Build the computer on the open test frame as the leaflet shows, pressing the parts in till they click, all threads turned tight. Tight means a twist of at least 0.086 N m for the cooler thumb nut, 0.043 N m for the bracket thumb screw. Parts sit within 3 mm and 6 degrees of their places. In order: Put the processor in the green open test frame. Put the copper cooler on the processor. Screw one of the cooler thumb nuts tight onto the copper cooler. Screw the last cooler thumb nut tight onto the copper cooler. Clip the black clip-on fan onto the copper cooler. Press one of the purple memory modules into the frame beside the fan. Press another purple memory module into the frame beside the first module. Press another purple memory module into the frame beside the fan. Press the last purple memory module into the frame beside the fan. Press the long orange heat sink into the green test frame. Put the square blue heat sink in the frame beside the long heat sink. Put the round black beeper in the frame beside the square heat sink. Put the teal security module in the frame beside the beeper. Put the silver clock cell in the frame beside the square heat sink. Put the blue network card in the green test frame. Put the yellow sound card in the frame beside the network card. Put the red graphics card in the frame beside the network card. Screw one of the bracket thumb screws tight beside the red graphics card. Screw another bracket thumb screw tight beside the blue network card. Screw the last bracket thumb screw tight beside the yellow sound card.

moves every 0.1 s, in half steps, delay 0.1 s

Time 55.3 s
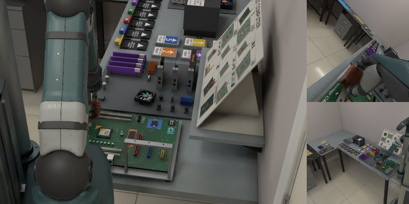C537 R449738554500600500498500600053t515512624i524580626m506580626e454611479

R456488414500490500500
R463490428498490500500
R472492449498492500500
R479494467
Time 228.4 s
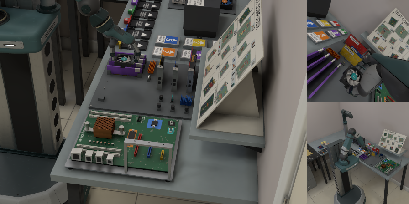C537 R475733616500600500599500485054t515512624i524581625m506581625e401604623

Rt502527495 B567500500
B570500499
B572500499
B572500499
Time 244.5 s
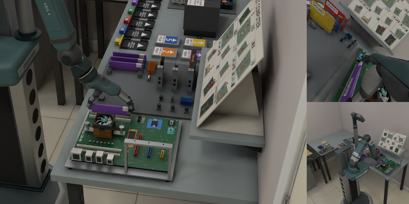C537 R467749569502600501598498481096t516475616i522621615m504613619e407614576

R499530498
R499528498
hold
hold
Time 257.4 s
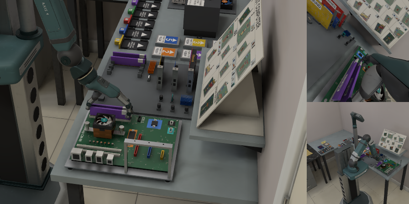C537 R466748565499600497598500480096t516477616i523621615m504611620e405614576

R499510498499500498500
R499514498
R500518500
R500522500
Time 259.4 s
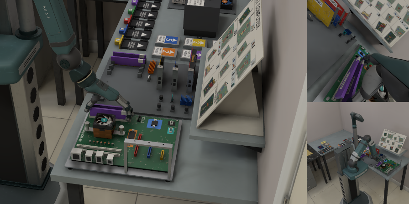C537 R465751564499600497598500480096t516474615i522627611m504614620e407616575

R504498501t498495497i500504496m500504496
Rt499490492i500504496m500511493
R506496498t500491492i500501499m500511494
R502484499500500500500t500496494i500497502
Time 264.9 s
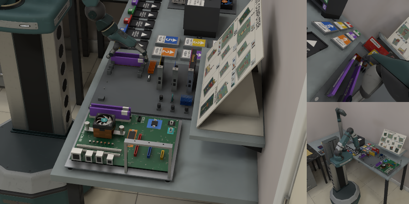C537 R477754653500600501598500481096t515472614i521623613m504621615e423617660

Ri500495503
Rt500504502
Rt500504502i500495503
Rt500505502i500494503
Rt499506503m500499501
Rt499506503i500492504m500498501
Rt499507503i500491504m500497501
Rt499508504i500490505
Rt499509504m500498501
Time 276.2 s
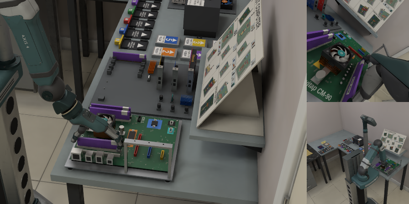C537 R459751527502600502598499480096t514473615i522627611m504617618e401616533

R499538498
hold
R501538497
hold
R501534497
R503522497
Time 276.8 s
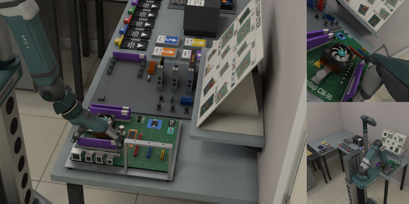C537 R459751527501600502598499480096t514474615i521628610m504617618e401616533

R503510497
R505504496
R506500498
R504500499
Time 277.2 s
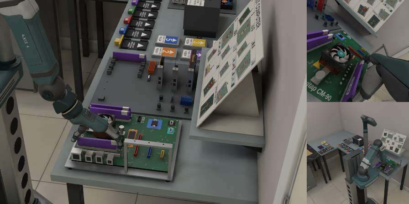C537 R460751527502600502598499480096t515473615i522626612m504617618e400616533

hold
hold
R501508497
R499514498
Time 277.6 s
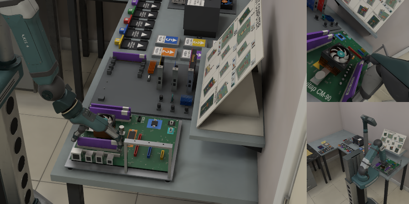C537 R460750527502600502598498480096t515473615i522625612m504617618e400615533

R500520500
R500526500
R498530501
R497536499
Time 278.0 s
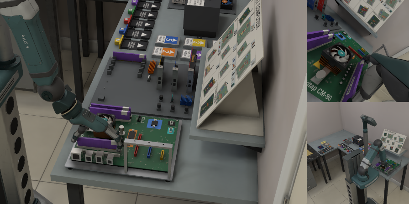C537 R459751527502600502598498480096t514473615i522627611m504617618e401616533

R497542499
R497546499
hold
hold
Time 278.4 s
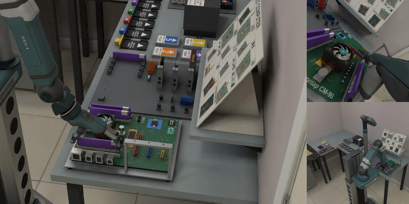C537 R458752528502600502598498480096t515473615i522631608m504617618e402617533

hold
R507524496t500503501i499493505
R510510497t499500500i499500500
R511502496t499498499i500502498m500502498
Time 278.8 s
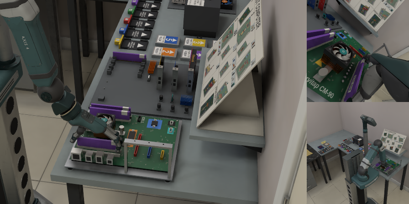C537 R458752528502600502598499480096t516472614i523632608m504617618e401617533

R511498496t499497498i500504496m500505496
R511498496t499496496i499503496m500509494
R511496496t499496495i499498500m500508495
R510482497t498498495i499494504
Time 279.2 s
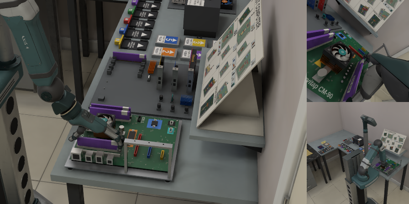C537 R459751527502600502598498480096t516466609i522634604m504625612e400616533

R508468498500500500500i500494505
R489458493499500503500i500496503
R473456488497498503500t500501502i500497502
R473464488497498503500t501501502m500501500
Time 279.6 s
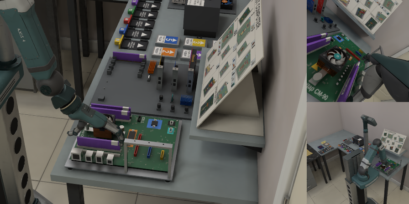C537 R457743526501600501598499480096t514466607i522628609m504627611e394610534

R482478491
R490490495499500503500
hold
hold
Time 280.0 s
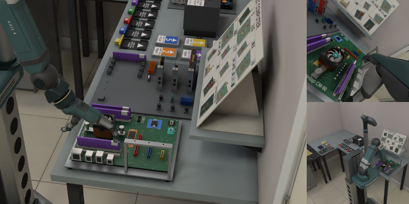C537 R455740525500600500598500481096t515467609i521627609m504628611e390607534

hold
hold
B497500500
B490500500
B481500500
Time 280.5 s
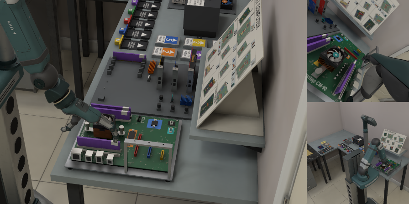C537 R455740525500600500598500481096t515467609i521627609m504628611e390607534

B472500500
B465500500
B458500499
B451500499
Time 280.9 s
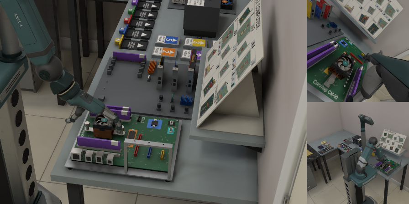C537 R457740537500600500598500480096t515467609i521627609m504628611e392607544

B445500499
B439500499
B435500499
B431500499
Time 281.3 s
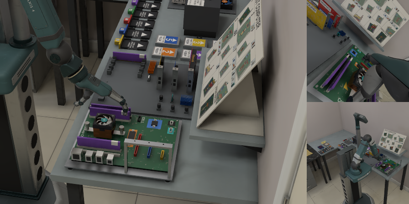C537 R461740560500600500598500480096t515467609i521627609m504628611e396607566

B428500499
B426500499
B425500499
B425500499
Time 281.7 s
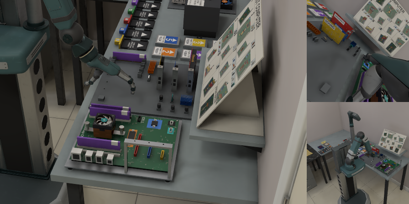C537 R467740593500600500598500480096t515467609i521627609m504628611e402607602

B425500499
B427500499
B429500499
B432500499
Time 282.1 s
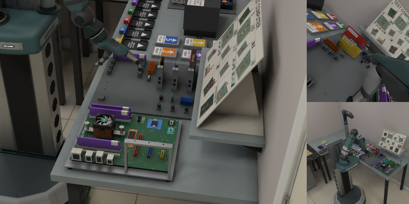C537 R471740619500600500598500480096t515467609i521627609m504628611e406607625

B436500499
B441500499
B447500500
B453500500
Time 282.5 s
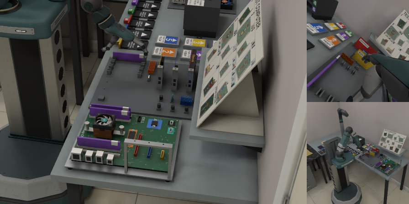C537 R476740644500600500598500480096t515467609i521627609m504628611e411607651

B460500500
B467500499
B475500499
B484500500
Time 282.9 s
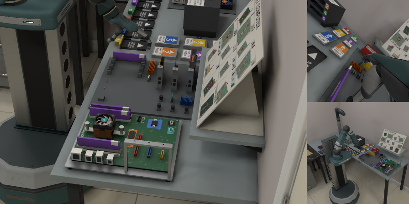C537 R479740661500600500598500479096t515467609i521627609m504628611e414607670

B492500500
hold
hold
hold
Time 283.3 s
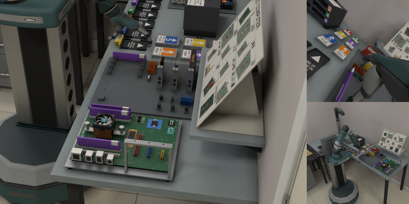C537 R479740662500600500598500479096t515467609i521627609m504628611e415607672

hold
R497520499
R495542497498498501500
R495554497
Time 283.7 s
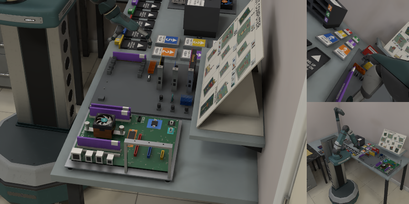C537 R479744662500600499598500480096t515467609i521627609m504628611e418610671

R495552497498498501500
R496542499
R497532499
R500516500
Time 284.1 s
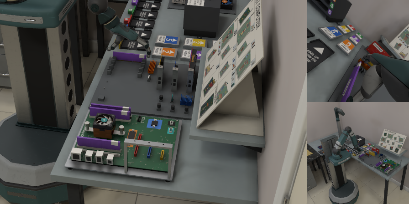C537 R478753662499600499598500481096t515467609i521627609m504628611e424615670

hold
R500500500
hold
Rt500502503i500494505m500493505
Rt500509508i500488509m500488509
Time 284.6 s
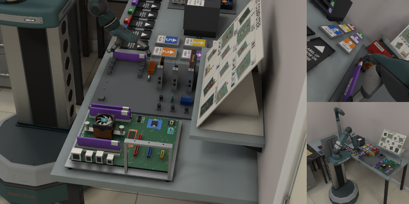C537 R478754662500600498598500481096t515467609i521627609m504628611e425617670

Rt500511508
Rt500506505i499500500m500495504
Rt500500499i499497501m500501498
Rt500500499i500494503m500501498
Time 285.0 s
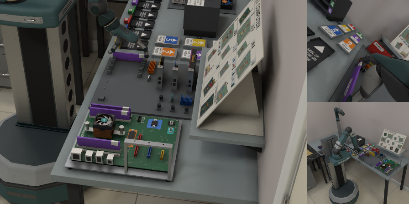C537 R478754662500600498598500481096t515472615i521623614m504616620e425617670

R500502500t500501500i500491505m500499500
Rt500504502i500494503
hold
Rt500505502
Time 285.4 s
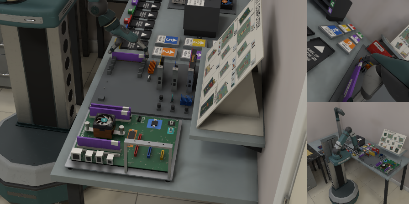C537 R478754662500600498598500481096t515471613i521620616m504616619e425617670

Rt500504502i500493503m500499500
R500502500i500491504
hold
Rt499504502i500489505m500498500
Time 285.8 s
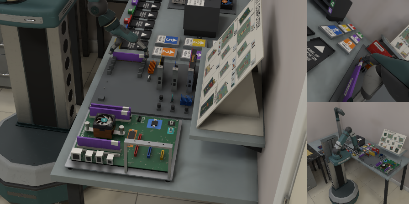C537 R478754662500600498598500481096t515474615i522621615m504615619e425617670

hold
Rt499505503i499488506m500498501
Rt500506503i499487506
R500500500
R500492500t500508503i499486506m500499500
R500480500
